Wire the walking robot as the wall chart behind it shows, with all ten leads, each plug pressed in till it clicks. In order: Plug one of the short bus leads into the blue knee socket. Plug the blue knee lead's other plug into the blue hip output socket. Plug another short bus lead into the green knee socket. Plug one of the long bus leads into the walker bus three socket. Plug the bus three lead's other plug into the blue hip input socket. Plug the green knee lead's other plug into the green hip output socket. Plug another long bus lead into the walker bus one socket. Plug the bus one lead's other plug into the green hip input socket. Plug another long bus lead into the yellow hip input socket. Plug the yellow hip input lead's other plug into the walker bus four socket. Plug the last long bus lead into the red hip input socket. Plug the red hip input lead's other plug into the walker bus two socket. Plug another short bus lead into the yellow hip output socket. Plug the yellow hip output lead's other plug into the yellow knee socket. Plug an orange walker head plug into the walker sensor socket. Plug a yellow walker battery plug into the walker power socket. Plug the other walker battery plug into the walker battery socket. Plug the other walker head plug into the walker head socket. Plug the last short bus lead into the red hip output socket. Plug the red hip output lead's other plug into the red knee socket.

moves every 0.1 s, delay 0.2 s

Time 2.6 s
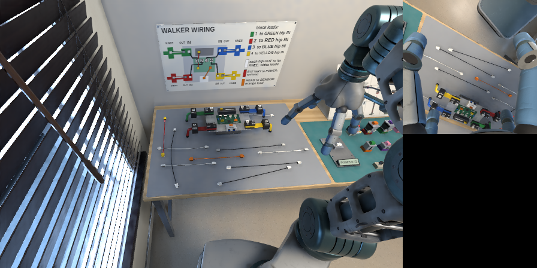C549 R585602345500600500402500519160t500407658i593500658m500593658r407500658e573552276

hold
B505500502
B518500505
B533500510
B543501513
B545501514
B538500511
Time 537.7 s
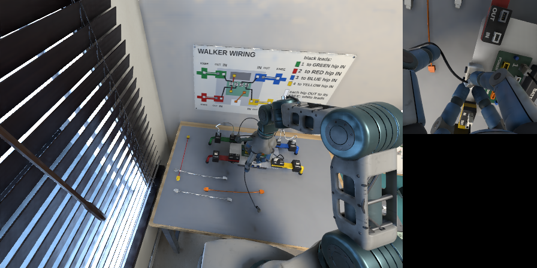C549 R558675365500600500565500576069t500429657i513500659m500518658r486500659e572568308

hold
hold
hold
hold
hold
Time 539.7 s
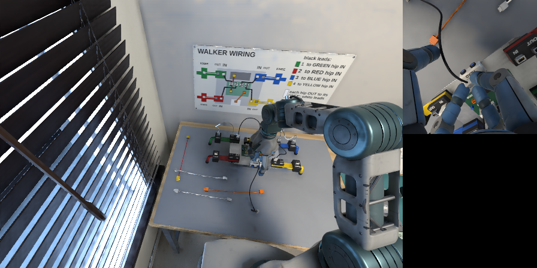C549 R561675365500600500490500600069t500429657i513500659m500518658r486500659e574568307

R502500500500488500500
hold
R500500500
hold
hold
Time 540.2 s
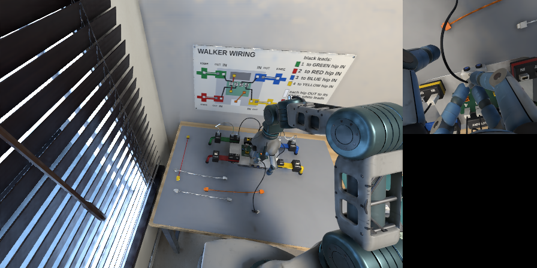C549 R563675365500600500464500593069t500429657i513500659m500518658r486500659e574567307

hold
hold
hold
R500500500500499500500
hold
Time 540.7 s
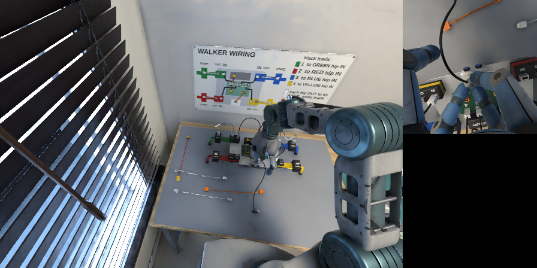C549 R563675365500600500464500593069t500429657i513500659m500518658r486500659e574567307

hold
hold
hold
hold
hold
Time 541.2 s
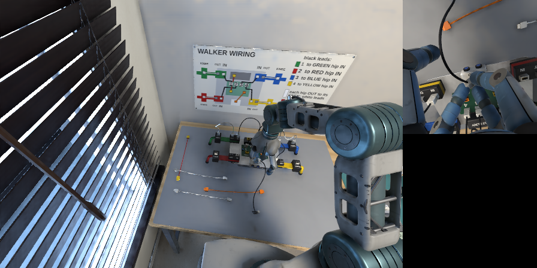C549 R563675365500600500463500593069t500429657i513500659m500518658r486500659e574567307

hold
hold
hold
hold
hold
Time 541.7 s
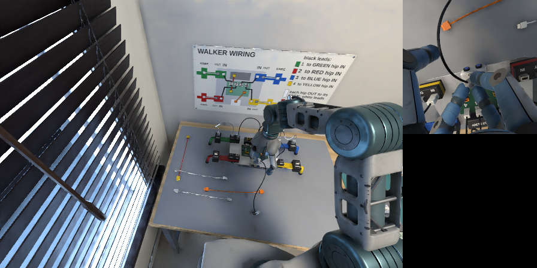C549 R563675365500600500463500593069t500429657i513500659m500518658r486500659e574567307

hold
hold
hold
hold
hold
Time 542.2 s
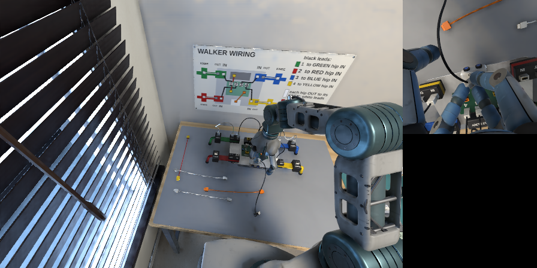C549 R563675365500600500463500593069t500429657i513500659m500518658r486500659e574567307

hold
hold
hold
hold
hold
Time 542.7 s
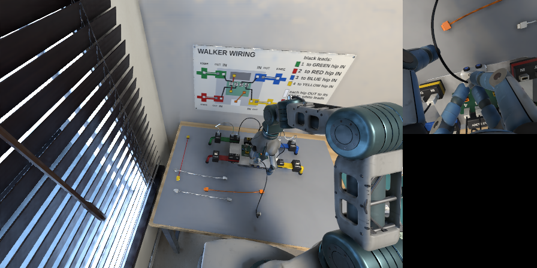C549 R563675365500600500463500593069t500429657i513500659m500518658r486500659e574567307

hold
hold
hold
hold
hold
